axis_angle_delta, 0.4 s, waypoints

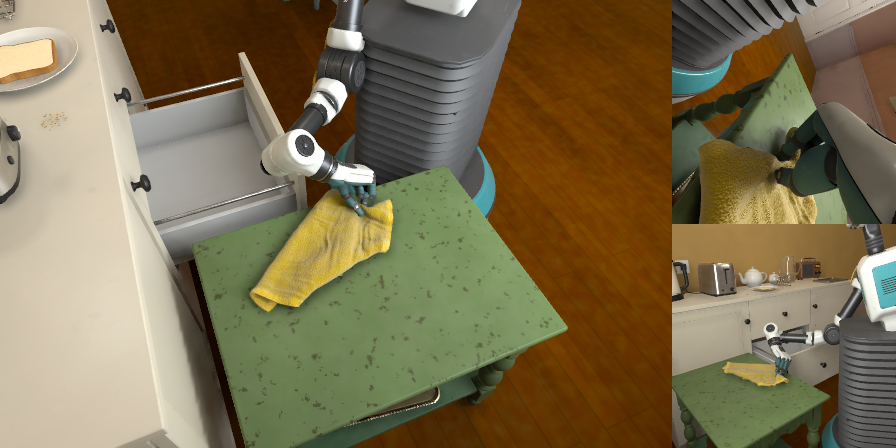R 474 38 552, 15 41 -90, -83 54 11, 0, tips 8 35 125, 17 48 125, 6 45 63, -10 43 56, -22 42 51. Camera 1096 311 1383, -53 -29 -80, -48 88 0

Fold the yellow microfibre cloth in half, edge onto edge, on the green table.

position: 0.4 0.0 1.8; rotation: 0.33 0.52 -0.79 3.7; thumb: 0.7 1.5 -0.4; index: 0.2 -1.3 -0.6; middle: 0.0 0.0 0.0; ring: 0.0 0.0 0.0; little: 0.0 0.0 0.0
